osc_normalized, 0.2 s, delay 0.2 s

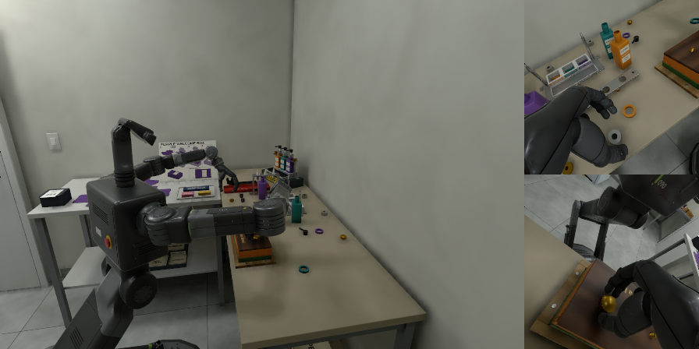R 409 -252 91, 0 0 -100, -82 57 0, 31, tips 15 24 124, 24 70 125, 6 70 125, -10 41 65, -21 39 59. L 588 142 143, -29 -18 -94, -68 73 7, 50, tips 15 -14 125, 24 -79 125, 6 -79 125, -10 -40 66, -21 -39 60. Base. Camera -337 -991 719, 69 65 -32, 69 -73 0

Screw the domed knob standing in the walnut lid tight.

[0.001, 0.001, -0.009, 0.002, 0.014, 0.545, 0.35, 0.000, 0.000, 0.000, 0.000, 0.000, 0.000, 0.000, 0.000, 0.000, 0.000, 0.000, 0.000, 0.000, 0.000, 0.000, 0.000, 0.000, 0.000, 0.000, 0.000, 0.000, -0.03, 0.000, 0.000, 0.000, 0.000, 0.000, 0.000, 0.000, 0.000, 0.000, 0.000, 0.000, 0.000, 0.000, 0.000, 0.000, 0.000, 0.000, 0.000]
